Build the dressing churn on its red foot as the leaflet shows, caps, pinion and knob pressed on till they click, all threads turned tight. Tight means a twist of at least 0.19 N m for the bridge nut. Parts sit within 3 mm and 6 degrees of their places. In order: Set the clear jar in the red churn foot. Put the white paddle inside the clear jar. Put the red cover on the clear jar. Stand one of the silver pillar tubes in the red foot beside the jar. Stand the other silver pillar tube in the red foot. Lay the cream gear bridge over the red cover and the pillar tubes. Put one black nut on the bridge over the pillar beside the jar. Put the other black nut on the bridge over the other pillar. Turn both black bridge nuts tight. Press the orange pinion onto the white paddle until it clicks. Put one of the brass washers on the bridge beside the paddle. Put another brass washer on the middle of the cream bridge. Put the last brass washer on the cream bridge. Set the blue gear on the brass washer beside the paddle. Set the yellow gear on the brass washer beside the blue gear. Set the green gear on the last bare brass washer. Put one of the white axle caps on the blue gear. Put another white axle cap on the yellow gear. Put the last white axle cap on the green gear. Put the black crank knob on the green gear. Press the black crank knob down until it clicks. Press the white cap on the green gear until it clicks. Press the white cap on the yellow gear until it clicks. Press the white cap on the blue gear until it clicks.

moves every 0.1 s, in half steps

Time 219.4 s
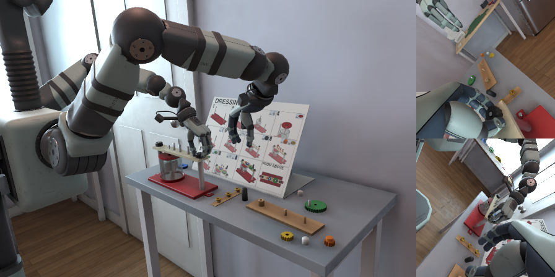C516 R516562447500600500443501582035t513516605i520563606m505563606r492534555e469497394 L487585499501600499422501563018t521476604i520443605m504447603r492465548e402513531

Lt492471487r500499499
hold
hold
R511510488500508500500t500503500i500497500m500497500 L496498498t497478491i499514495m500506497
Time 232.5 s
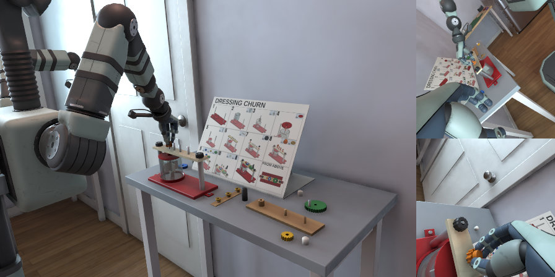C516 R459582528502600505528495596008t513528604i520549605m505549605r492536547e448488447 L386562585500600502420499560035t513485604i520437605m505437605r492466556e326503544

R501506497
R501506497
R501504497
R501498497t501512496i498493498
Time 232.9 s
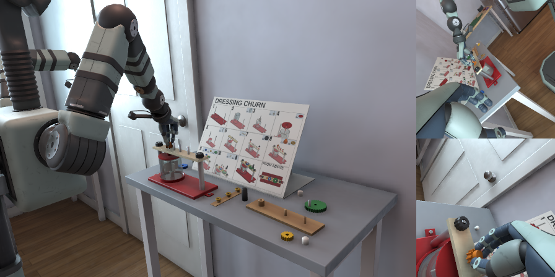C516 R459582528502600505528495596008t513528604i520549605m505549605r492536547e448488448 L385562585500600502420499560035t513485604i520437605m505437605r492466556e326503544

Rt501513496
hold
hold
Ri499493497
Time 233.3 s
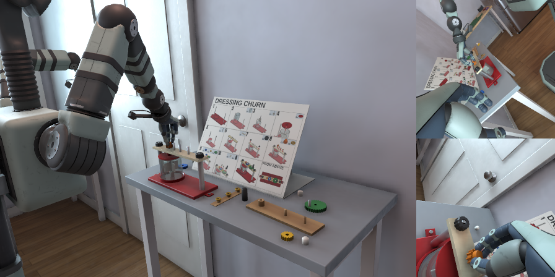C516 R459582528502600505528495596008t513528604i519549605m505549605r492536547e448488448 L386562585500600502420499560035t513485604i520437605m505437605r492466556e326503544

hold
R501500497t501514495m500494497
R501504497501500502500t502517494i499491497m500493497
R499510496503500501500
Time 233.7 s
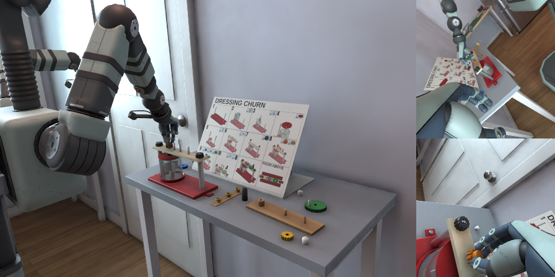C516 R459583528501600505528494596008t513528604i520549605m505548605r492536547e448488448 L385562585500600502420499560035t513485604i520437605m505437605r492466556e326503544

R501514494t502519493m500493497
R501518494t502521491i497490496m500492496
R499520496t503523490i497489495m499490496
R499522496t503524490i497488495
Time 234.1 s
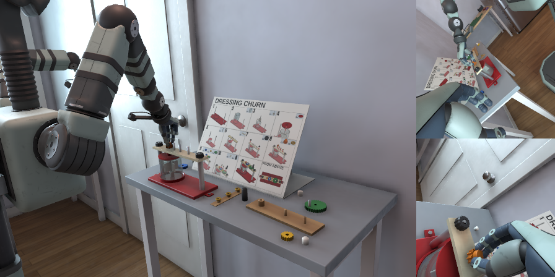C516 R458583528502600507528493596007t513529604i519549605m505548604r492536547e449488448 L385562585500600502420499560035t513485604i520437605m505437605r492466556e326503544

R501524494m499489495
R501522494i498489496
hold
hold
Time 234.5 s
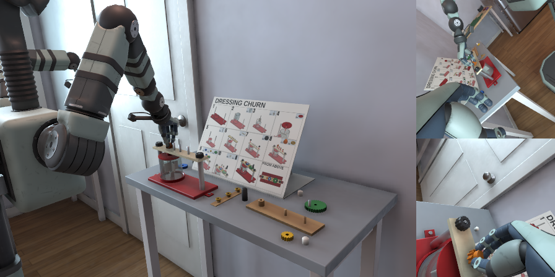C516 R458583528502600507528492596007t512528604i519549605m504548604r492536547e449489449 L385562585500600502420499560035t513485604i520437605m505437605r492466556e326503544

R502510496t502517494i499492497m500493497
R501500497t501505498i500498499m500498499
R501500497t500499500i500501500m500501500
R501500497
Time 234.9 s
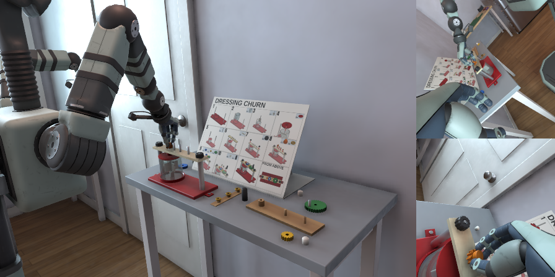C516 R458583528502600506528494596010t513526604i519550605m504548604r492536547e448488448 L386562585500600502420499560035t513485604i520437605m505437605r492466556e326503544

R501498497i500501500m500502500
R501494497t499500500i500501500
R502478496t500498500i500503500m500503500
R509464492501498502500i500502500r500500501
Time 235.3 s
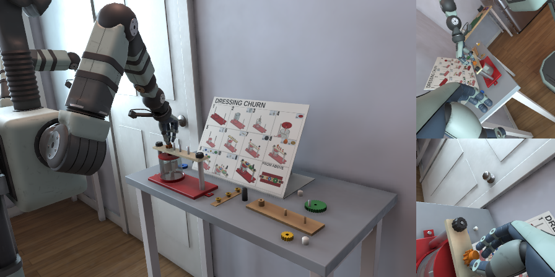C516 R459580528501600506527494596014t512525604i519552605m504551604r492536547e448487447 L386562585500600502420499560035t513485604i520437605m505437605r492466556e326503544

R532462476501496502500t500496500i500505500m500505501r500499502
R559470458500494500500t500494500i500507500m501508501r500499504
R586484445497492499500r500498505
R603500434498490501500m501505500r500499505
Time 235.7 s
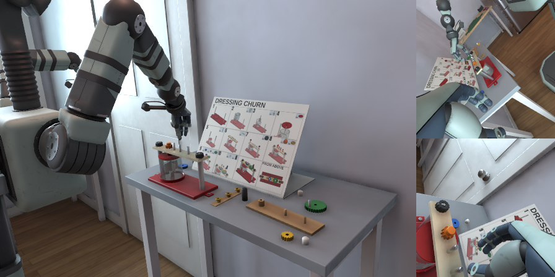C516 R471575521501600505524495597025t512520604i519558605m504558605r492534551e455486436 L385562585500600502420499560035t513485604i520437605m505437605r492466556e326503544

R608516431498490501500i501502500r500499504
R608530431498490501500
R599548436500490500500
R591566442499492498500
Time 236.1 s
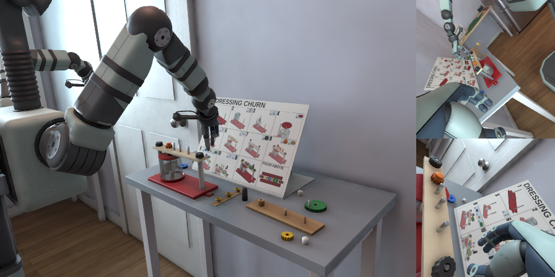C516 R496583505500600505515495599028t512519604i520560605m505560605r492533555e469493426 L386562585500600502420499560035t513485604i520437605m505437605r492466556e326503544

R586582445497492499500
R578588448498492501500
R562586456500494500500
R546580467
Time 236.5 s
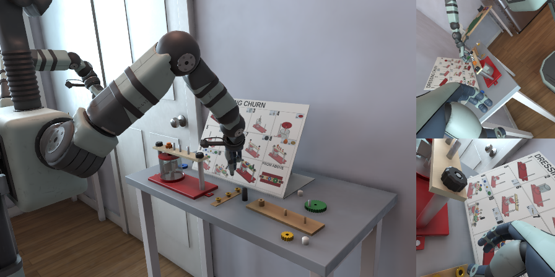C516 R512602495499600503510497599028t512519604i520560605m505560605r492533555e483506424 L386562585500600502420499560035t513485604i520437605m505437605r492466556e326503544

R524560482499498498500
R509540492
R501520497
hold
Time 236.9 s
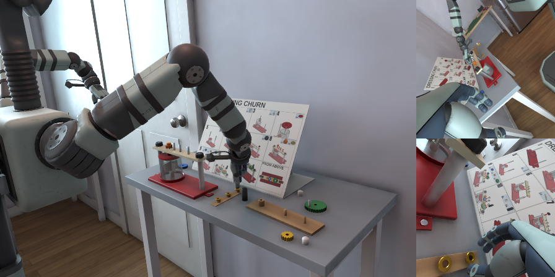C516 R515610494500600503510497600028t512519604i520560605m505560605r492533555e487512426 L386562585500600502420499560035t513485604i520437605m505437605r492466556e326503544

hold
hold
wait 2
R498498501
hold
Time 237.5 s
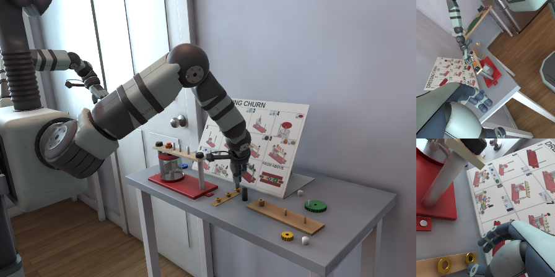C516 R514610494500600503510497599028t512519604i520560605m505560605r492533555e487512426 L386562585500600502420499560035t513485604i520437605m505437605r492466556e326503544

hold
hold
R499504498503500501500
R499510498504502499500
R499516498
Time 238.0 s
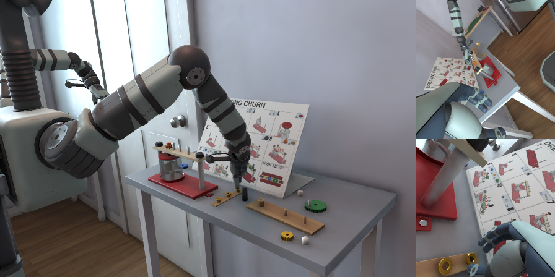C516 R514612494500600505510495599028t512519604i520560605m505560605r492533555e487513426 L386562585500600502420499560035t513485604i520437605m505437605r492466556e326503544

R498518497502500499500
R499514498
R499512498t501502500i500499500m501499500
R499508498t501501500i500498500
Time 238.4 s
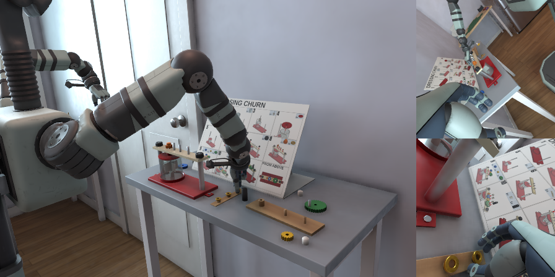C516 R514615494500600505510495599028t512519604i520560605m505560605r492533555e489515427 L386562585500600502420499560035t513485604i520437605m505437605r492466556e326503544

R499504498t501506499
Rt500501500i500499500
hold
Rt500505499i499497499m499497499r500500499
Rt500500501i500499500m500500501r500500501
Rt500503500i500496500m500497500
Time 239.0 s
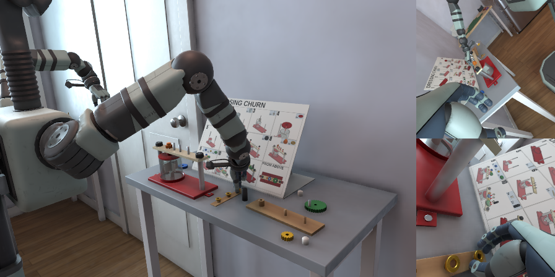C516 R514615494500600505510495599021t513524604i520557605m505558605r492533555e489516427 L386562585500600502420499560035t513485604i520437605m505437605r492466556e326503544

Rt500502501m500497501
Rt500504500i500496500m500495500
Rt500504500i500496500m500495500
Rt500505500i500496500m500495500
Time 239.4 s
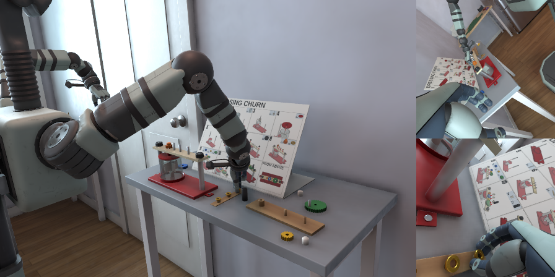C516 R514615494500600505510495599013t513527605i520552605m505553605r492533556e489516427 L386562585500600502420499560035t513485604i520437605m505437605r492466556e326503544

Rt500501500i500496500m500499500
Rt499500500i500496500
Rt500508497i499498499m500496498r500500499
Rt501515495i499496498m499493497r500500498
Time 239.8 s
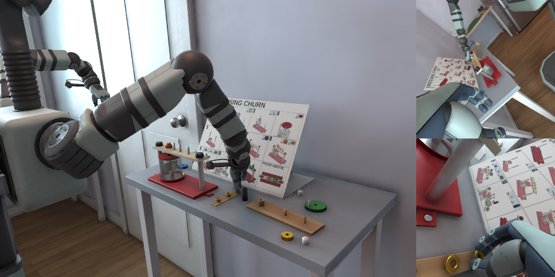C516 R514615494500600505510495599011t513528605i520550605m506552605r492533555e489516427 L386562585500600502420499560035t513485604i520437605m505437605r492466556e326503544

Rt502515495r500500497
Ri499495498m500493497
Rm500492497r500500498
Rr500500498
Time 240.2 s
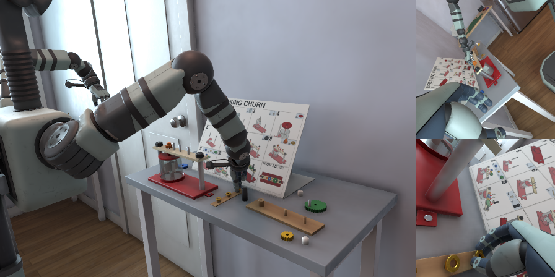C516 R514615494500600505510495599009t514529604i520550605m505552605r492534553e489516427 L386562585500600502420499560035t513485604i520437605m505437605r492466556e326503544

Rt500512496r500500498
hold
R499496498t500513496r500500498
R497482499r500500498
R494466499500502500500t500514495r500500498
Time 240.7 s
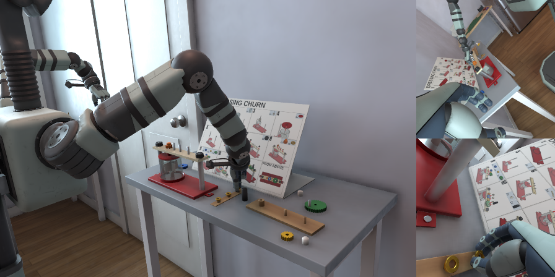C516 R514614494500600505510495599009t513529604i520550605m505552605r492534550e488515427 L386562585500600502420499560035t513485604i520437605m505437605r492466556e326503544

R486448504500504500500i499494498m500492496r500501498
R476434511500506500500m500491496e473458489
R458422520500512500500t500515495
R444414528500516500500r500501499
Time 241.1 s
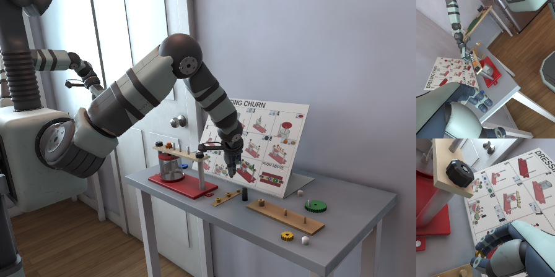C516 R511603496500600505514495599009t513529604i520550605m506552605r492534548e482505424 L386562585500600502420499560035t513485604i520437605m505437605r492466556e326503544

R436410533500518500500t500516494
R432414535500520500500t501517493i499493498m499490496r500501499
R426426540500522500500r500501499
R417440545500524500500
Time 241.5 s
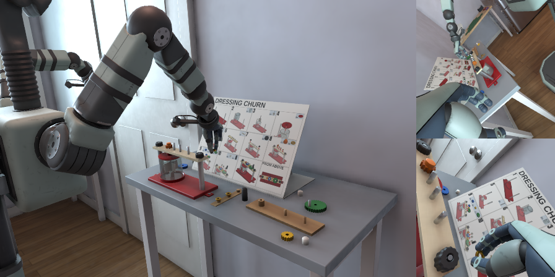C516 R494583505502600505530495595008t513530604i520548604m505553606r492536547e467491426 L386562585500600502420499560035t513485604i520437605m505437605r492466556e326503544

R412454549500526500500i499495498m500489495
R408464549500528500500t499514495i500500499m500487494
R408470549500528500500
R415476545500526500500
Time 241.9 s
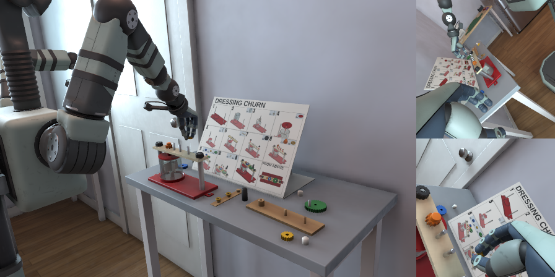C516 R474574516503600504549495587006t515531604i519546603m506553606r492536546e448484437 L386562585500600502420499560035t513485604i520437605m505437605r492466556e326503544

R432494535501520502500
R453514524501514502500
R477528513500508500500
R492528503t498514495i500500501
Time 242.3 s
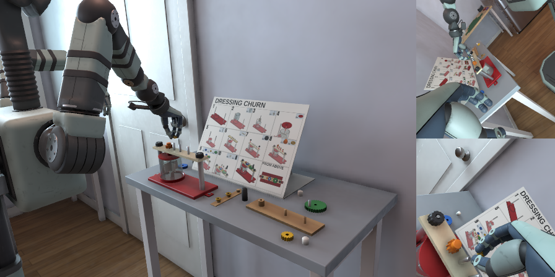C516 R464575522503600503558495581006t515531604i519546603m506553606r492536546e438484445 L385562585500600502420499560035t513485604i520437605m505437605r492466556e326503544

R497516499
R498506497501500502500
hold
hold
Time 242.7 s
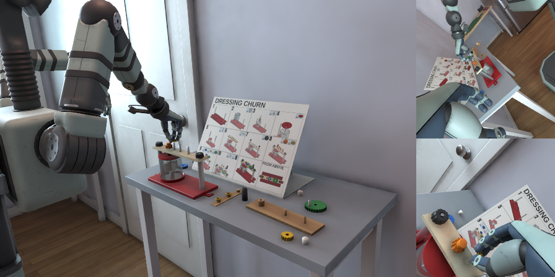C516 R463579523503600504559495581006t514531604i520547604m506553606r492536546e439485447 L386562585500600502420499560035t513485604i520437605m505437605r492466556e326503544

Rt497514494m499486493
hold
R502498496
hold
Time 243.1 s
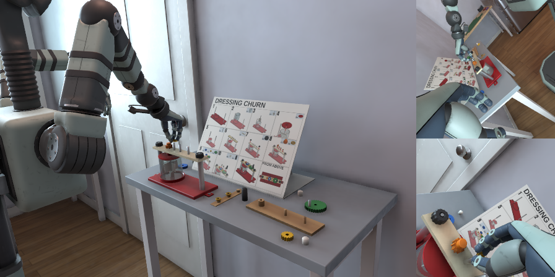C516 R463579523503600504559495581006t514531604i519547604m506553606r492536546e439485447 L386562585500600502420499560035t513485604i520437605m505437605r492466556e326503544

hold
hold
R498500497t498513495i500501500m499489494
R495502496t497512496m499489495
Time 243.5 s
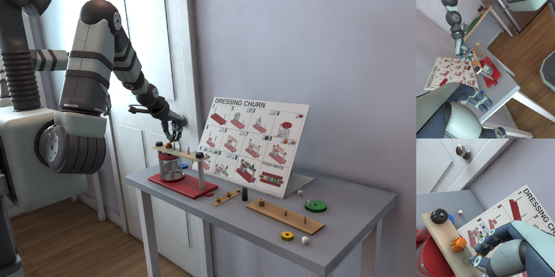C516 R463579522503600504559495581006t513531604i519547604m505553606r492536546e439485447 L386562585500600502420499560035t513485604i520437605m505437605r492466556e326503544

R495502496t497511496i500502500
R496502498t497510496m500489495
Rt498509496i499498499
Rt499509497
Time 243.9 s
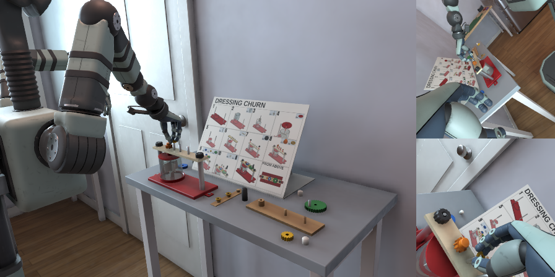C516 R462579522503600504559495581008t512530604i519548604m505553605r492536546e438485447 L386562585500600502420499560035t513485604i520437605m505437605r492466556e326503544

Rt499508498i500498500m499490496
Ri500500501
hold
R498500497t500509497
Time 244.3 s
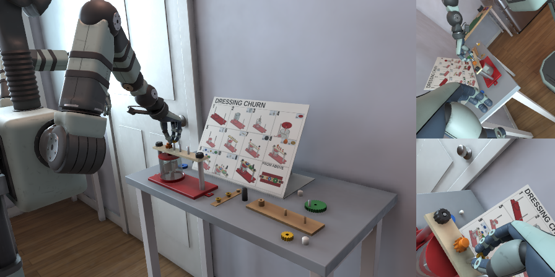C516 R462579522503600504559495581008t511529604i519547604m505552605r492536546e438485447 L386562585500600502420499560035t513485604i520437605m505437605r492466556e326503544

R498502497
R499502498
R499502498
R501502497
